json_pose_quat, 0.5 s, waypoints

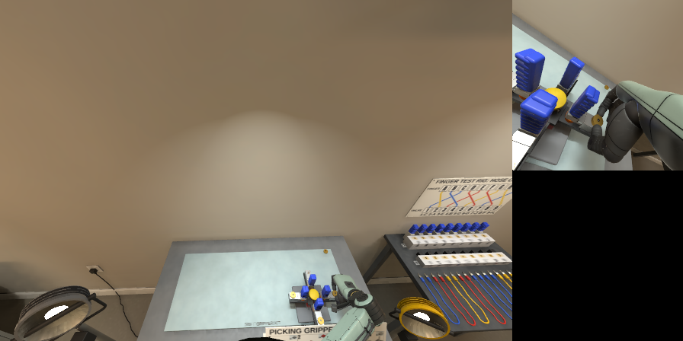R 482 -337 108, 0 0 -100, 100 -2 0, 8, tips 22 37 129, 25 74 131, 8 54 84, -14 50 75. Base. Camera 117 5 1071, 80 5 -60, 7 -100 0
{"arm": {"position": [0.482, -0.337, 0.108], "rotation": [0.001, 0.715, 0.699, 0.000], "gripper": 0.008, "thumb": [0.022, 0.037, 0.129], "index": [0.025, 0.074, 0.131], "middle": [0.008, 0.054, 0.084], "ring": [-0.014, 0.050, 0.075]}, "base": [0.000, 0.000, 0.000]}

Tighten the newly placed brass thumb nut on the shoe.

{"arm": {"position": [0.482, -0.335, 0.108], "gripper": 0.014, "thumb": [0.016, 0.034, 0.129], "index": [0.029, 0.079, 0.131]}}
